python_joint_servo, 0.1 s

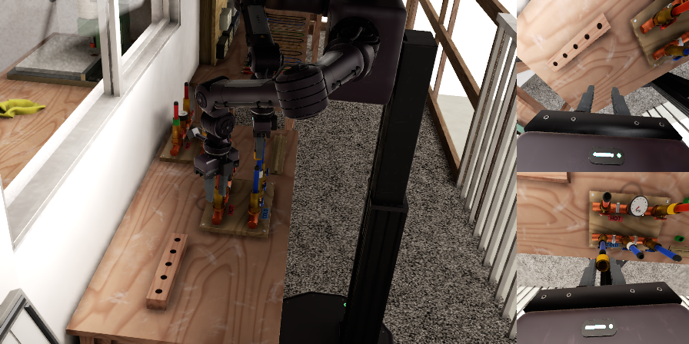R joints 93 -6 -109 104 -70 -2 10, 293 88 265, 0 0 -100, 16 -99 0, 24. L joints 97 71 -118 116 -70 -7 -87, 380 319 255, 0 0 -100, -64 -77 0, 32. Torso joints 934. Base. Camera 188 1592 1097, 6 -86 -51, -99 -10 6
right.servo_j([1.623, -0.112, -1.901, 1.813, -1.229, -0.032, 0.177])
right.gripper.move(0.024)
left.servo_j([1.689, 1.240, -2.054, 2.028, -1.219, -0.127, -1.514])
left.gripper.move(0.032)
torso.move(0.934)
base.move(0.000, 0.000, 0.000)

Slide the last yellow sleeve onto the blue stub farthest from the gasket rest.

right.servo_j([1.621, -0.112, -1.905, 1.810, -1.227, -0.033, 0.172])
right.gripper.move(0.019)
